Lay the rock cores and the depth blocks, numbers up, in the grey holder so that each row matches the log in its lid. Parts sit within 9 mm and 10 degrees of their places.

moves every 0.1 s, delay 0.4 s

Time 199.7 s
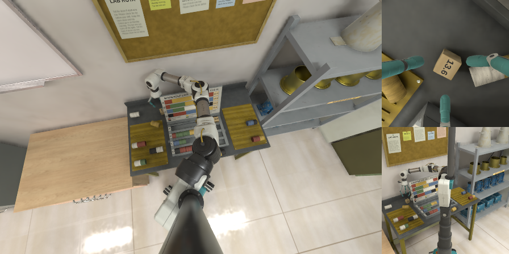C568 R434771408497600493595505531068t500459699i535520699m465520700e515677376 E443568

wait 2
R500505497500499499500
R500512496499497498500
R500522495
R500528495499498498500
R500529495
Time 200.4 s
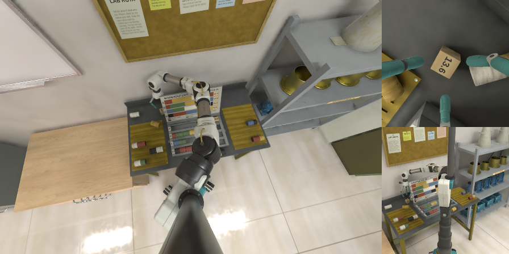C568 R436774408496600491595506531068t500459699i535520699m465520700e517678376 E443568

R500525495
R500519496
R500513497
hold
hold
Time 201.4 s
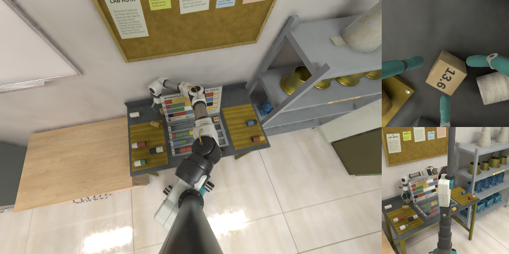C568 R436789406499599490594505533068t500459699i535520699m465520700e511685373 E443568

hold
R500498498
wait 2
R500498498t500505500i495497500m505497500
Rt500511500i491494500m510495500
R500498498t500512500i490494500m511494500
Rt500506500i495497500m504498500
Rt500502500i495498499m505497499
Rt500505498i490495497m510495497
Rt500508498i486493496m514493496
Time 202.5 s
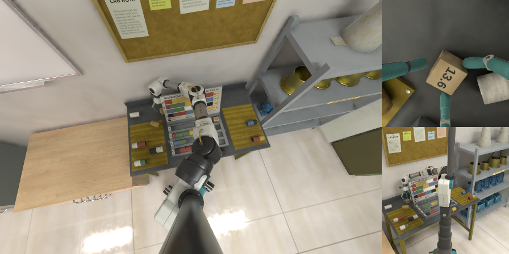C568 R436789406499599490594505533049t500470699i527515699m473515700e511685373 E443568

hold
R500494499
R501487500t500505499
R501475501e504487504
R501462502
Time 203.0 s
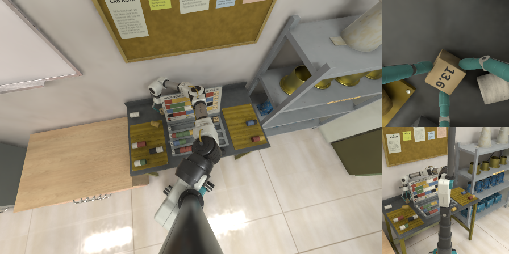C568 R436789406499599490594505533043t500474698i526513699m475513699e511685373 E443568

R498454501499499500500
R493455498498496499500
R482464492496491498500
R469476484493486497500
R465484472493483495500
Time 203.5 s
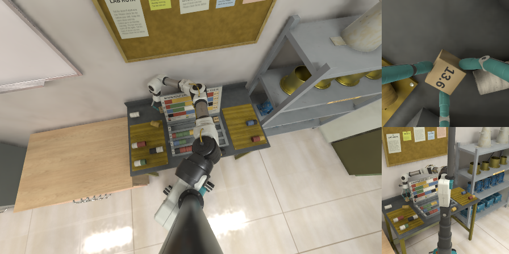C568 R436778407499599490594505533043t500474698i526513699m475513699e513679375 E443568

R472488459495484493500
R488487448500486491500
R505485440505489489500
R521484438508491489500i486495497
R534486440508491490500
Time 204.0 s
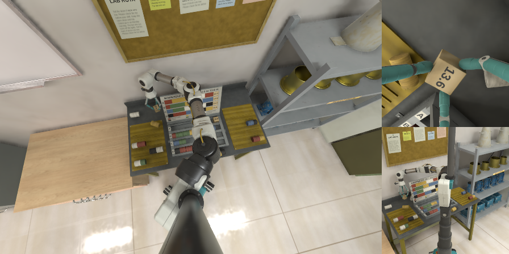C568 R426768398507598482586503550043t500474698i526513699m475513699e501677374 E443568

R545488447506490493500
R553491453504488496500
R559493459501487498500
R562494464500485499500m514495497
R564495468498484500500
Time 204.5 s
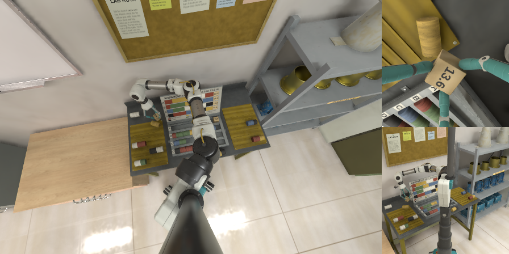C568 R433763377522597493578487561043t500474698i526513699m474513699e504674375 E443568

R565496471497484501500
R567497474497484502500
R568498476497484503500
R568500477496483502500
R568501478496483502500
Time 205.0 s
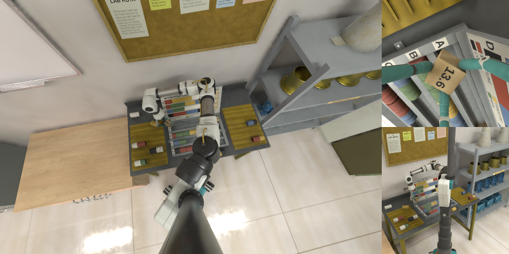C568 R459760362524597500563485576043t500474698i526513699m475513699e524671377 E443568

R567502479496484502500
R568503480496484502500
R568504480496484502500i486496496m514496496
R568505481496484502500e562465459
R568505481496484502500e560463453
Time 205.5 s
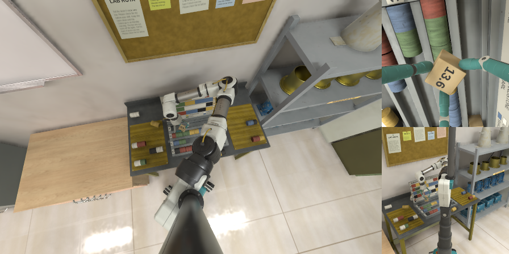C568 R490761351519598501540491591043t500474698i526513699m475513699e558661370 E443568

R568506482496484502500
R568507482496484502500
R568507483497484502500
R568507483497484503500e532454446
R568507484497484503500e523455450
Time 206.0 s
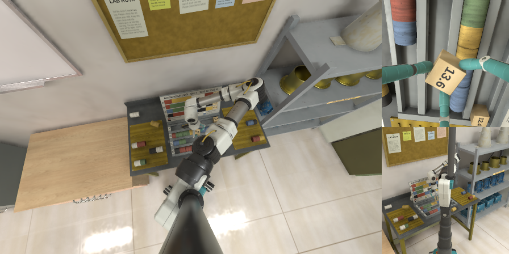C568 R516763345516599500520497598043t500474698i526514699m475513699e578649357 E443568

R566508484497485502500e515460458
R562508486497485502500e507464468
R551506489498488502500
R538504492498491501500
R524502494499494500500
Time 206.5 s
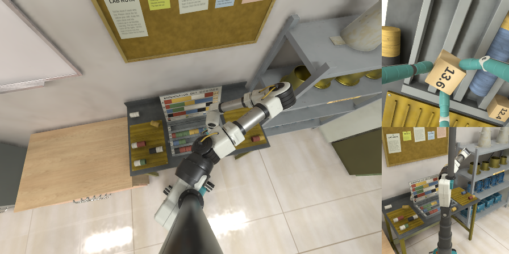C568 R545767338512599498496502600043t500474698i526514699m475513699e594630335 E443568

hold
R503500498m515496497
hold
R499499499500500500500
Rt500504499
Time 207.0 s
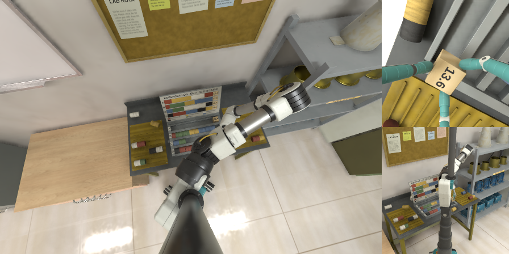C568 R563770334510599497481505598043t500474698i526514699m475513699e596618326 E443568

R498499499
Ri485496497
hold
R497500499m515496496
R496500499
R496500499
hold
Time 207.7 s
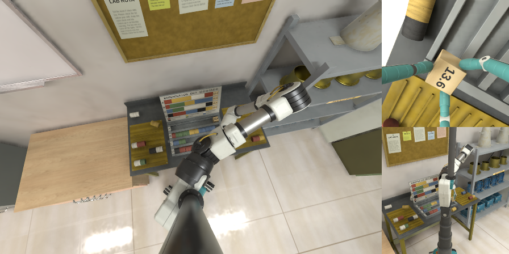C568 R564770334510599497480505598043t500474698i526514699m475514699e595618325 E443568

hold
hold
R500505499500500501500
R501510498
R501518498
R501523498500500501500e501522514
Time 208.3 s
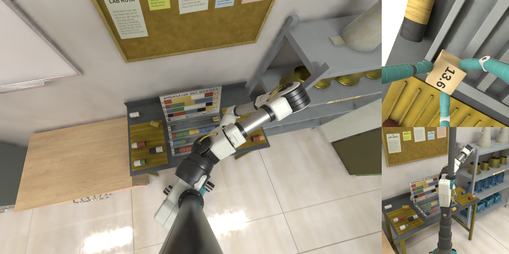C568 R563770334510599497480505598043t500474698i526514699m475514699e595618326 E443568

R500525498i485496496
R501523498
R500520498
R500516498
R501511499
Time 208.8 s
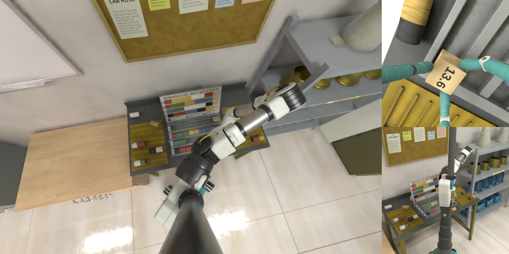C568 R564778334508600497480505598043t500474698i526514699m475514699e596625330 E443568

R502507499
R501504499
hold
hold
hold
